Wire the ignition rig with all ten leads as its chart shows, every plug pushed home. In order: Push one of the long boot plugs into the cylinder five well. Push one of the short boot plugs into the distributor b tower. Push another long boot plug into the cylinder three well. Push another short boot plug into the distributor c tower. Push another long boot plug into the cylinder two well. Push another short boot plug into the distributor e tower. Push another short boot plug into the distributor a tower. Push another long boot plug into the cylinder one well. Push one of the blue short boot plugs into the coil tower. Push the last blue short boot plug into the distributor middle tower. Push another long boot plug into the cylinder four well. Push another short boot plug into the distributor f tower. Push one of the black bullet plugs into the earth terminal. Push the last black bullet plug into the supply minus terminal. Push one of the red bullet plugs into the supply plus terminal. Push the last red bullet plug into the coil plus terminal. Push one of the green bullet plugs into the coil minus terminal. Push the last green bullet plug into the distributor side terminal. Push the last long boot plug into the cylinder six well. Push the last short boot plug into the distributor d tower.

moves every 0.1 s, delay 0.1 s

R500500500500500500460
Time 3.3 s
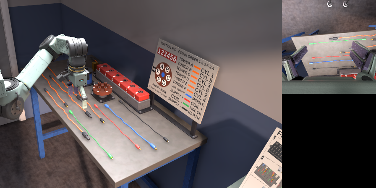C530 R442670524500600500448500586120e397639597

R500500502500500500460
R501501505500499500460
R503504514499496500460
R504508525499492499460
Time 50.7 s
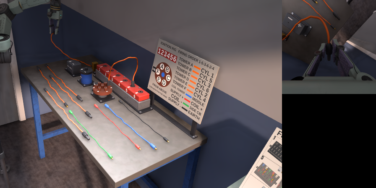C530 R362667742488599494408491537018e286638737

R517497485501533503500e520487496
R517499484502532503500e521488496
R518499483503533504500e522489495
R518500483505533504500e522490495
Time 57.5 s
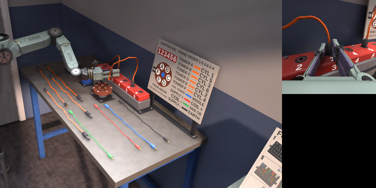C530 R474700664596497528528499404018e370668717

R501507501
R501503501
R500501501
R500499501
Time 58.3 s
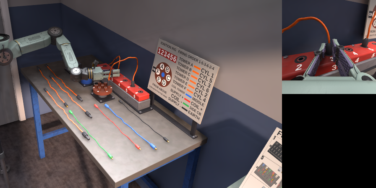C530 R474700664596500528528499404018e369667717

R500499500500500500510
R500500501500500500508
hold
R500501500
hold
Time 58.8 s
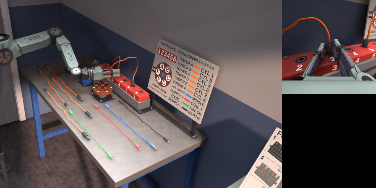C530 R474700664596500528528499404027e369667718

hold
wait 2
R496497499e500493498
R491494498e498491500
R482494495
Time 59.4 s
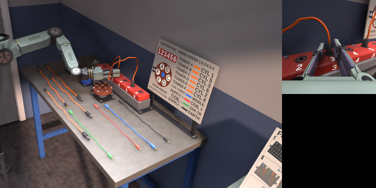C530 R473699664596500528528500404027e369665717

R472497493
R457499488
R445499486
R440494494499503499500
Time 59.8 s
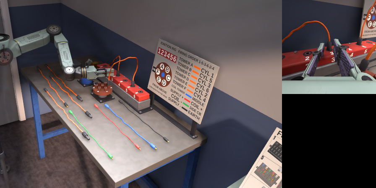C530 R459698660596500527527499404027e366663720

R443488507498507497500e468485527
R455483526496510494500e448480538
R466481540495511491500e431481544
R475483551497511491500e418490543
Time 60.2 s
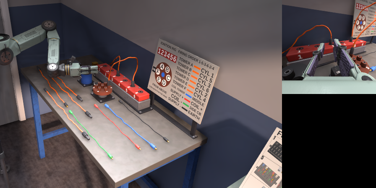C530 R438693665598495517517494402027e346657734

R480486553499510492500e411503540
R484491553503511495500e411500528
R486496548508512498500e419493514
R488501544514512502500e424494506
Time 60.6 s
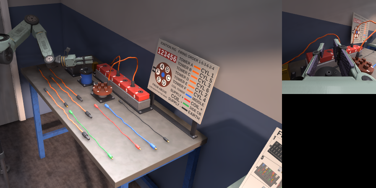C530 R429687686599486502501494400027e310655745

R490505539518511506500e435497500
R493507535520510509500e445497497
R494507531522510512500e458492493
R496507528523509514500e471485491
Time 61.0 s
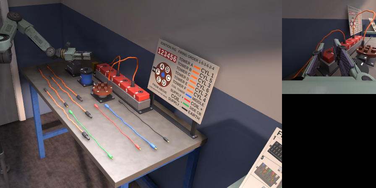C530 R425689701599498484485519403027e287653744

R497507527524508515500e481481490
R498508525524507517500
R499507524523507519500
R500507525523506520500
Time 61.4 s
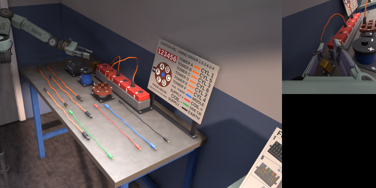C530 R424692712593528477467544417027e282646740

R500508525522505521500e511486496
R501508524521504523500e519490499
R502508526520502524500e526495502
R503509529519500525500e534500504
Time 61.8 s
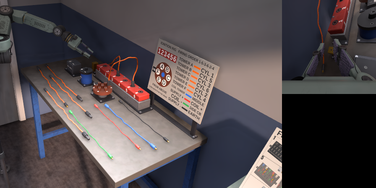C530 R423695723578561484445553435027e288643740

R504510530517499526500e541504505
R504511531513497526500e547504503
R505512531510496526500e551506501
R505514531506493527500e555511499
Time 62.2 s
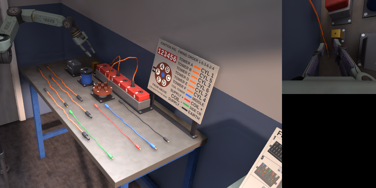C530 R425699736550586501429542444027e306645742

R506516530502491526500e558514496
R506518527499489524500e556513492
R505519524497488522500
R504517518495488518500
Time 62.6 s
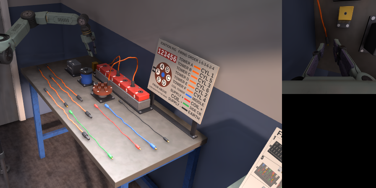C530 R426705748516599505426516435027e329651740

R504516514495489513500
R503518510497493507500
R502520508
R500515505
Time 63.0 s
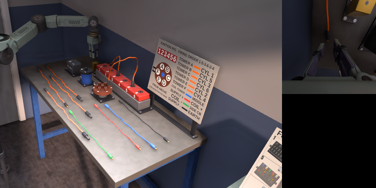C530 R428713754500600500433499426027e339656737

R500509502
hold
hold
R500500500
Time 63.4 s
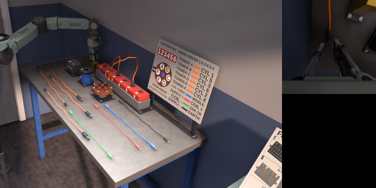C530 R428716755500600500433500426027e339657738

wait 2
R506506494498500499500
R512511489497500497500
R514517487497500497500
R511517489
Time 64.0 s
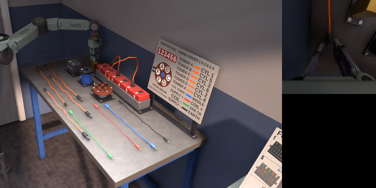C530 R431719752503600498433500425027e340659738

R508515492
R505510496
R502506499
R500502500
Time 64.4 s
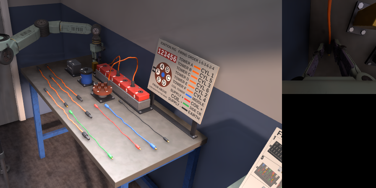C530 R434724749503600497433500426027e342662737

hold
hold
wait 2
R500500500500500500473
hold
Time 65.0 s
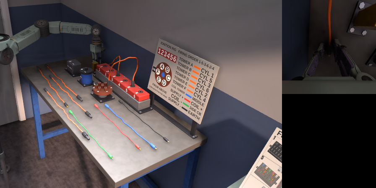C530 R434725749503600497433500425026e342662737

hold
hold
hold
hold
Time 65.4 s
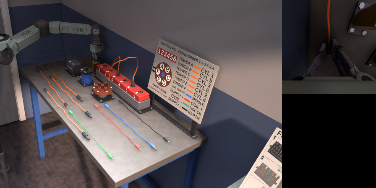C530 R434725749503600497433500426015e342662737

hold
hold
R500497500
R499491500
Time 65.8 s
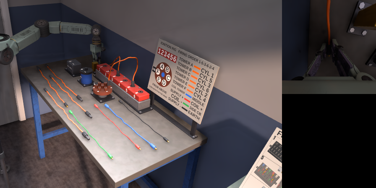C530 R434724749503600497433500426014e342662737

R497481498499500500500
R494471494497500500500
R488463484489501500500
R481460474480503499500
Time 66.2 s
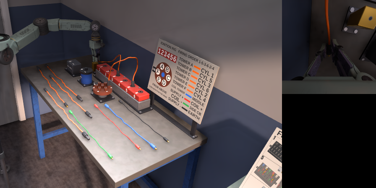C530 R431713746504599491433496426014e340658738

R477461467474505499500
R476464463472507499500
R479467460471508498500
R483469459470509496500
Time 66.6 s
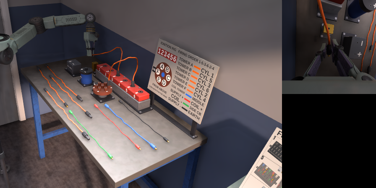C530 R422698731505589455427473438014e332660741

R488472458470509494500
R492473457470508493500
R498473455470507492500
R504474454470505490500
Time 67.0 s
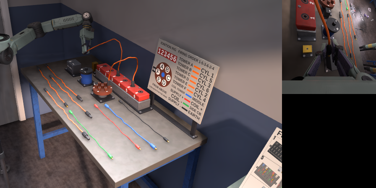C530 R419686714506563423417460461014e329671744

R512475451471502489500e503536501
R517476450474499489500e505534499
R522478448479495489500e503532498
R525482450484491489500e501528498
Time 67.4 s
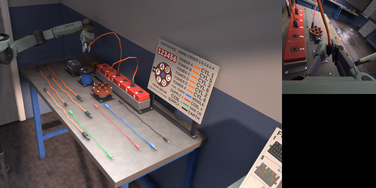C530 R426676693515531406411463474014e331684744

R525486452489487489500e495521500
R524490454494484490500e492516501
R521496456498481490500e489508503
R518501460501480491500e488500504
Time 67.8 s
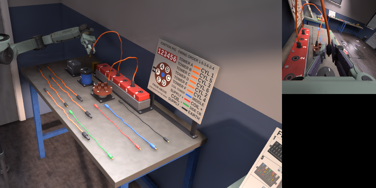C530 R436672674538519409413473458014e329690744

R513506464503481491500e484493506
R509510466504482491500
R506513470504483492500
R503515472504484493500
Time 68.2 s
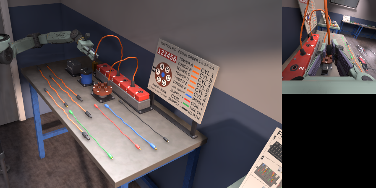C530 R441676660561517423424486436014e324683746

R501516475504486494500
R500516477503488494500
R501517479502489495500
R501518479501489495500e521418466
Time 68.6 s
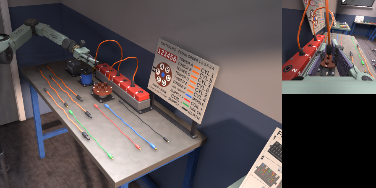C530 R442682650576515436436494423014e325654742

R503521478501488495500e532439461
R508525477501487496500e542469466
R518528474501489497500e549505478
R526528472501493498500e550532487
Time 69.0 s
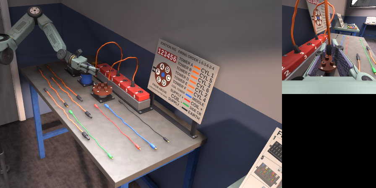C530 R446692640586510450449499414014e341641730

R529520475e539539493
R527511480e529529492
R520504488e518514492
R513502492e511506494
